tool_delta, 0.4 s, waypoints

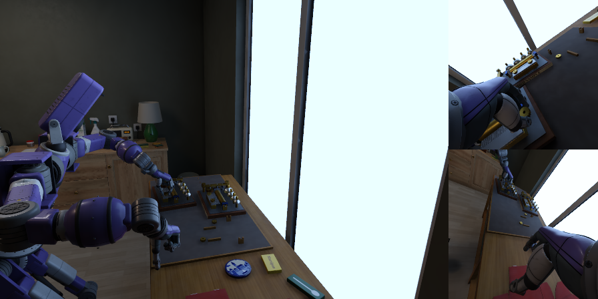R -180 543 739, 0 100 0, 31 0 95, 47, tips 15 4 124, 15 89 126, 7 43 74, -10 40 66. L -320 636 1414, 3 100 0, -95 3 -30, 17, tips 15 -31 125, 24 -64 126, 6 -63 125, -10 -42 56. Base. Camera 748, 0 27 96, 100 0 0

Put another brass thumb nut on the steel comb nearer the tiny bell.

R500500500500500500499t500501500i500500500m500500500r500500500 L442500505500499488485t502485496i499508498m500507497r500500500 B500500500
